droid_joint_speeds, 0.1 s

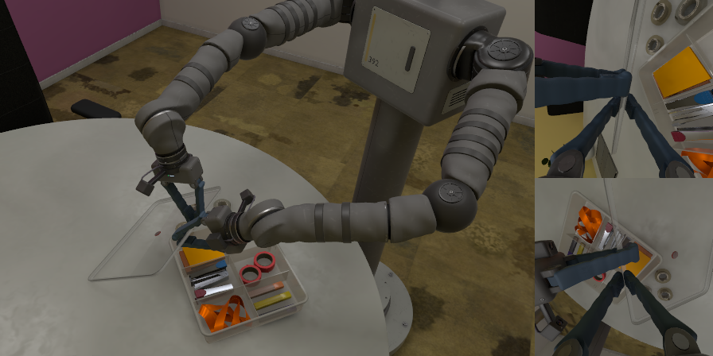R joints 88 -2 -111 30 -85 95 -33, 668 -7 154, -14 22 -96, 50 -82 -26, 0. L joints 68 28 -86 71 -85 29 -132, 714 5 130, 44 -71 -55, -29 47 -83, 2. Camera 1000 661 916, -47 -59 -65, -81 59 5

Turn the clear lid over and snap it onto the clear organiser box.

[0.00, -0.01, 0.00, -0.01, 0.00, 0.01, -0.01, 0.88, 0.00, 0.00, 0.00, 0.00, 0.00, 0.00, 0.00, 1.00]
